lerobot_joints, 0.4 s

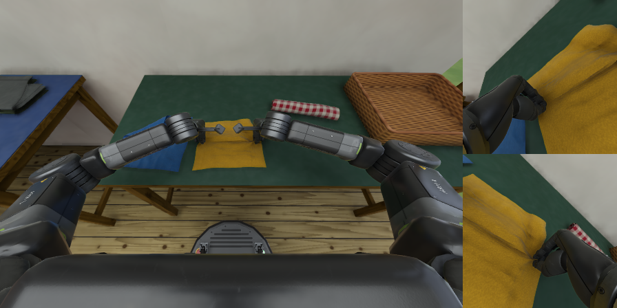R joints 64 37 -77 112 31 -81 73, 487 -104 815, 0 1 -100, 100 1 0, 0, tips 15 36 124, 21 48 125, 6 48 124, -13 47 122, -28 49 109. L joints 56 37 -68 113 27 -84 68, 483 120 814, 0 0 -100, -100 -1 0, 0, tips 14 -41 124, 20 -47 125, 4 -51 125, -13 -47 122, -28 -49 109. Torso joints 258. Base. Head 0 54. Camera 96 0 1332, 52 0 -85, 0 -100 0
{"right_j1.pos": 63.9, "right_j2.pos": 36.7, "right_j3.pos": -77.4, "right_j4.pos": 111.6, "right_j5.pos": 30.5, "right_j6.pos": -80.7, "right_j7.pos": 72.9, "right_grip.pos": 0, "right_thumb_x.pos": 15.0, "right_thumb_y.pos": 36.1, "right_thumb_z.pos": 124.5, "right_index_x.pos": 20.7, "right_index_y.pos": 47.9, "right_index_z.pos": 124.8, "right_middle_x.pos": 5.6, "right_middle_y.pos": 48.5, "right_middle_z.pos": 124.0, "right_ring_x.pos": -12.5, "right_ring_y.pos": 46.7, "right_ring_z.pos": 122.0, "right_little_x.pos": -27.7, "right_little_y.pos": 48.7, "right_little_z.pos": 109.4, "left_j1.pos": 55.7, "left_j2.pos": 37.1, "left_j3.pos": -67.7, "left_j4.pos": 113.2, "left_j5.pos": 26.9, "left_j6.pos": -84.4, "left_j7.pos": 67.7, "left_grip.pos": 0, "left_thumb_x.pos": 14.1, "left_thumb_y.pos": -40.6, "left_thumb_z.pos": 124.1, "left_index_x.pos": 20.2, "left_index_y.pos": -47.2, "left_index_z.pos": 124.6, "left_middle_x.pos": 4.4, "left_middle_y.pos": -50.6, "left_middle_z.pos": 125.0, "left_ring_x.pos": -12.7, "left_ring_y.pos": -46.7, "left_ring_z.pos": 121.7, "left_little_x.pos": -28.0, "left_little_y.pos": -49.0, "left_little_z.pos": 109.4, "t1.pos": 257.9, "forward.pos": 0.0, "left.pos": 0.0, "turn_left.pos": 0.0, "pan.pos": -0.1, "tilt.pos": 54.4}

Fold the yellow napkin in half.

{"right_j1.pos": 66.3, "right_j2.pos": 36.5, "right_j3.pos": -75.5, "right_j4.pos": 111.5, "right_j5.pos": 33.6, "right_j6.pos": -82.6, "right_j7.pos": 71.1, "right_grip.pos": 0, "right_thumb_x.pos": 19.8, "right_thumb_y.pos": 70.5, "right_thumb_z.pos": 107.8, "right_index_x.pos": 18.9, "right_index_y.pos": 29.1, "right_index_z.pos": 115.6, "right_middle_x.pos": 5.2, "right_middle_y.pos": 41.5, "right_middle_z.pos": 120.0, "right_ring_x.pos": -12.5, "right_ring_y.pos": 46.6, "right_ring_z.pos": 122.0, "right_little_x.pos": -27.6, "right_little_y.pos": 49.1, "right_little_z.pos": 109.4, "left_j1.pos": 58.2, "left_j2.pos": 36.7, "left_j3.pos": -65.9, "left_j4.pos": 113.1, "left_j5.pos": 30.0, "left_j6.pos": -86.5, "left_j7.pos": 66.1, "left_grip.pos": 0, "left_thumb_x.pos": 19.6, "left_thumb_y.pos": -73.2, "left_thumb_z.pos": 107.5, "left_index_x.pos": 19.3, "left_index_y.pos": -31.0, "left_index_z.pos": 116.7, "left_middle_x.pos": 4.7, "left_middle_y.pos": -41.3, "left_middle_z.pos": 120.7, "left_ring_x.pos": -12.7, "left_ring_y.pos": -47.4, "left_ring_z.pos": 121.6, "left_little_x.pos": -27.8, "left_little_y.pos": -49.2, "left_little_z.pos": 109.3, "t1.pos": 257.8, "forward.pos": 0.1, "left.pos": -0.3, "turn_left.pos": 0.0, "pan.pos": -0.1, "tilt.pos": 54.3}
